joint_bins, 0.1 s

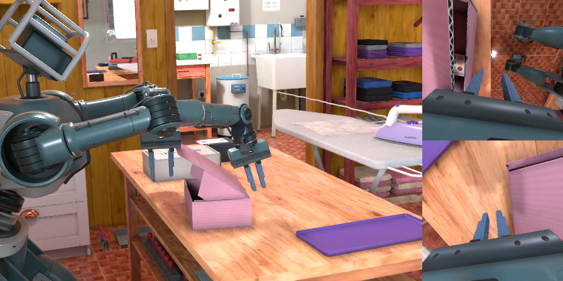R joints 105 5 -116 56 -75 70 -42, 629 -46 92, 26 -1 -97, -97 1 -26, 17. L joints 97 17 -83 108 99 -96 -1, 363 4 134, 0 0 -100, -100 5 0, 40. Torso joints 271. Base. Camera 243 -1706 577, 15 97 -20, 99 -16 -3

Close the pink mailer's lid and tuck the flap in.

124 124 127 125 127 126 130 39 128 128 128 128 128 128 128 93 128 128 128 128
